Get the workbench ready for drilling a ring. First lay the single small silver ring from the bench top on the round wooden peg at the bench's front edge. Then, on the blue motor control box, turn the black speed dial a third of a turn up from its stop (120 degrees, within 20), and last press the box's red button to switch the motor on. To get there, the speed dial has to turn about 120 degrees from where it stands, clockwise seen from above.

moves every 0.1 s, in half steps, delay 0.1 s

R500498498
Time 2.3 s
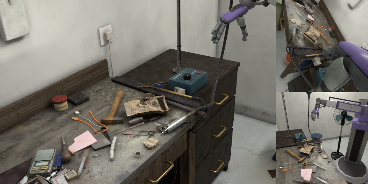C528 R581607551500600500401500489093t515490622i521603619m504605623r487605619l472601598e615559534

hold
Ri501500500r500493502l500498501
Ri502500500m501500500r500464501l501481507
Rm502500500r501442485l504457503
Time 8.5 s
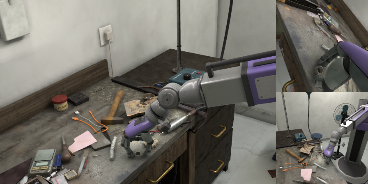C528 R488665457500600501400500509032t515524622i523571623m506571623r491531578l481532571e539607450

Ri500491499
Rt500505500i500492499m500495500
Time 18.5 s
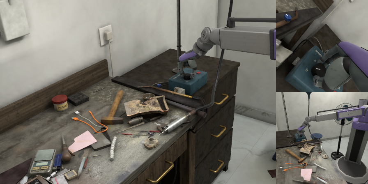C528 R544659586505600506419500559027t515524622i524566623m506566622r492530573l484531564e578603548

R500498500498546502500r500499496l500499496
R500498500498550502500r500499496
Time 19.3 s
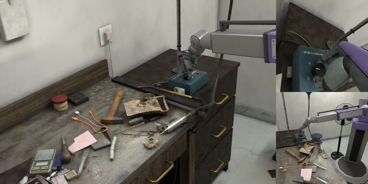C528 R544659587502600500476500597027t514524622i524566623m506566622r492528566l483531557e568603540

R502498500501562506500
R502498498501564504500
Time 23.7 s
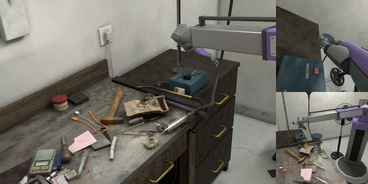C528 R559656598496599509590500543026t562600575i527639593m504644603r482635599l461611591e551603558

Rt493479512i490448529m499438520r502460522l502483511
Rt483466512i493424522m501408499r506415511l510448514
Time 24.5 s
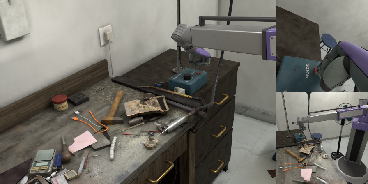C528 R559656599496599509590500543000t523546582i518552620m506537589r491533581l480533574e552603558

R501504496t499499498l501500498
R501508496t499499498
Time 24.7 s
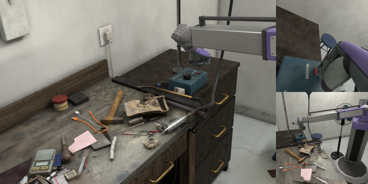C528 R559657599496599509590500543000t522546581i518551620m506536587r491532579l480533573e552603558

R504510497
R502510498
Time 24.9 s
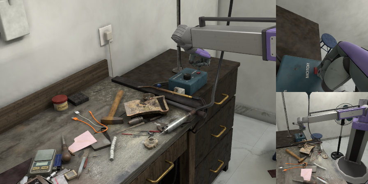C528 R559657598496599509590500543000t522545580i518550619m506536587r492532579l481532571e552604558

R502510498
R502510498
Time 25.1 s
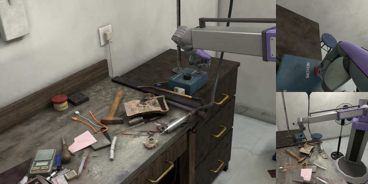C528 R559659598496599509590500543000t522545580i518550619m506536586r492532579l481533571e552605558

R502508498
R500506498
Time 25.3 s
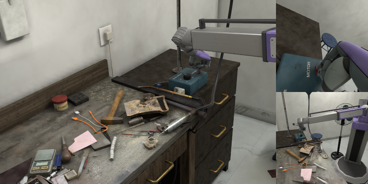C528 R559660598496599509590500543000t522545580i518550619m506536586r492532579l481533571e552606557

R500506498i499504502
R500506498
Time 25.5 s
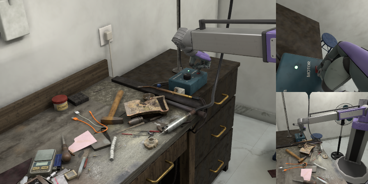C528 R560660598496599510590500543000t522545580i518550619m506536586r492532579l481533571e552606557

R500498498i499502501
Ri500499500
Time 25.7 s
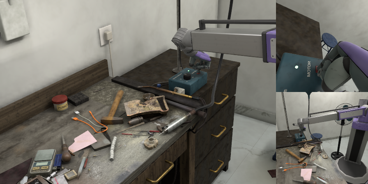C528 R559660598496599510590500543000t522545580i518550619m506536586r492532579l481533571e552606557

hold
hold
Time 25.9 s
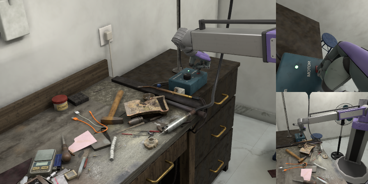C528 R559660598496599510590500543000t522545580i518550619m506536586r492532579l481533571e552606557

hold
hold
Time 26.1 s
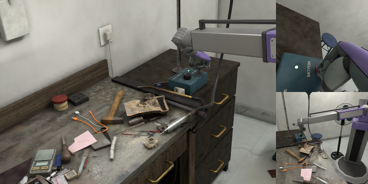C528 R559660598496599510590500543000t522545580i518549619m506536586r492532579l481533571e552606557

R500478498
R500454498
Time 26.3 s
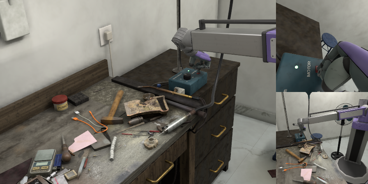C528 R559660598496599509590500543000t522545580i518549619m506536586r492532579l481533571e552606557

R498428488
R494416477i500501500
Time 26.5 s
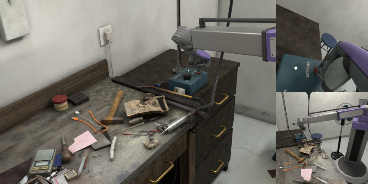C528 R559657598496599509590500543000t522545580i518549619m506536586r492532579l481533571e552603557

R487416456
R481426442
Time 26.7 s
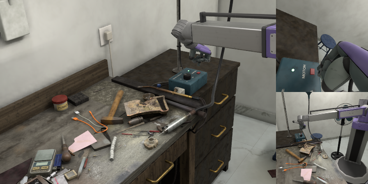C528 R559649596496599509590500543000t522545580i518549619m506536586r492532579l481533571e552596555

R480440440
R482456450
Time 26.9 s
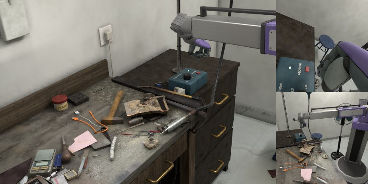C528 R557642591496599510590500543000t522545580i518550619m506536586r492532579l481533571e550590551

R491474469
R496488486
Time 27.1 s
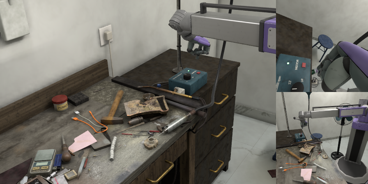C528 R555638586496599510590500543000t522545580i518550619m506536586r492532579l481533571e549586546

hold
hold
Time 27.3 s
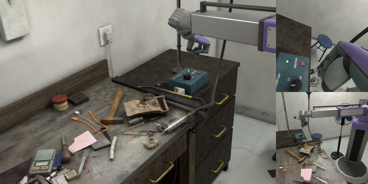C528 R555636585496599510590500543000t522545580i518550619m506536586r492532579l481533571e549585545

hold
Rt499500502i500502501m500501501
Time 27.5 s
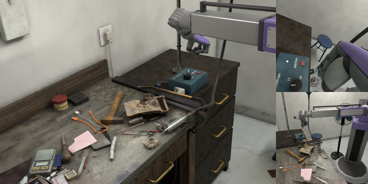C528 R555636585496599509590500543000t522545580i518550619m506536586r492532579l481533571e549585545

Rt498497515i499516504m499504507r499501505l500500501
Rt496479535i500530504m498525528r498512526l498504514
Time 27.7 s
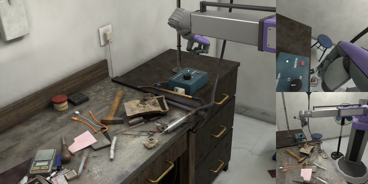C528 R555636585496599509590500543000t522545580i518550620m506536586r492532579l481533571e549585545

Rt495458538i502545499m498544534r496536541l494524530
Rt495449525i504534497m499555525r498563534l491552530
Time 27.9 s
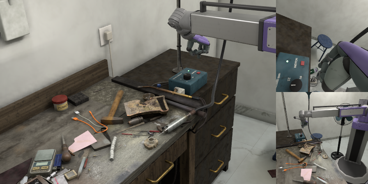C528 R555636585496599509590500543000t520541597i517566623m505542598r490534588l480533575e549585545

Ri504521496m500541510r498560515l493558514
Ri502510497m500527501r499538500l497543498
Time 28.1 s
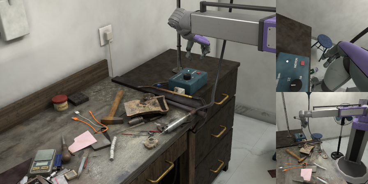C528 R555636585496599509590500543062t516508622i519594622m504578621r489566620l475556601e549585545

Rm500513500r500515497l501519495
Rr500505498l501507497
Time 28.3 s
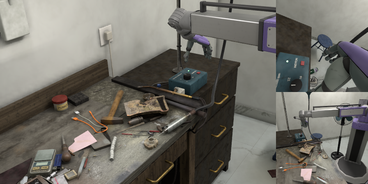C528 R555636585496599509590500543093t515492622i521601620m504599623r488600621l471592602e549585545

hold
Rl499504498
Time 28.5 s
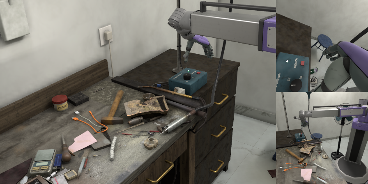C528 R555636585496599509590500543093t515491622i521604619m504605623r488604620l472598600e549585545

Rl500502499
hold
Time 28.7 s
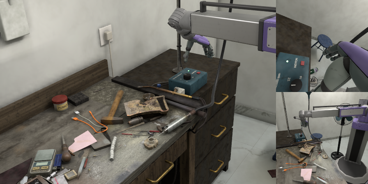C528 R555636585496599509590500543093t515490622i521604619m504605623r488605619l472600599e549585545

Rl500501500
hold
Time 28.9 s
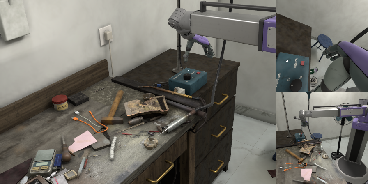C528 R555636585496599509590500543093t515490622i521604619m504605623r488605619l472601599e549585545

hold
hold
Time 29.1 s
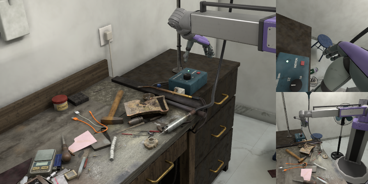C528 R555636585496599509590500543093t515490622i521604619m504605623r488605619l472602598e549585545

hold
hold
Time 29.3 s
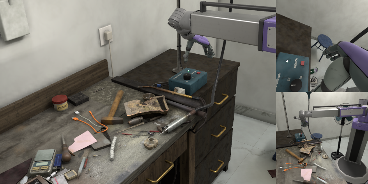C528 R555636585496599509590500543093t515490622i521604619m504605623r488605619l472602598e549585545

hold
hold
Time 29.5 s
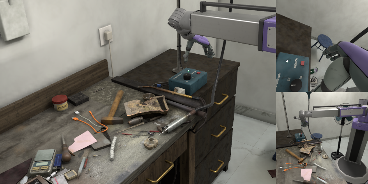C528 R555636585496599509590500543093t515490622i521604619m504605623r488605619l472602598e549585545

done
